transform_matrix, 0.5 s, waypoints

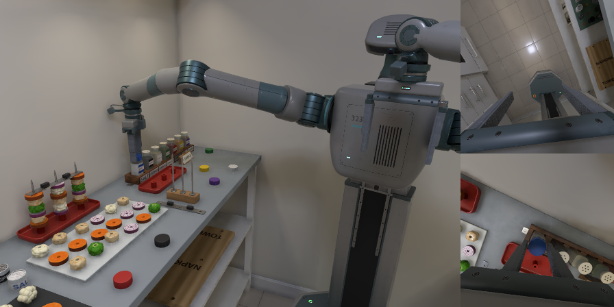R 383 -853 108, 0 0 -100, -84 -54 0, 51. L 349 94 329, 0 0 -100, 0 -100 0, 128. Base. Camera 1161 207 563, -76 -56 -32, -60 80 2
right matrix: 0.540 -0.842 0.000 0.383 -0.842 -0.540 0.002 -0.853 -0.001 -0.001 -1.000 0.108; gripper: 0.051
left matrix: 1.000 0.000 -0.002 0.349 0.000 -1.000 0.001 0.094 -0.002 -0.001 -1.000 0.329; gripper: 0.128
base: 0.000 0.000 0.000

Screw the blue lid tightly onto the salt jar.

right matrix: 0.994 -0.111 -0.002 0.383 -0.111 -0.994 -0.004 -0.853 -0.001 0.004 -1.000 0.109
left matrix: 1.000 0.000 -0.002 0.349 0.000 -1.000 0.002 0.094 -0.002 -0.002 -1.000 0.329
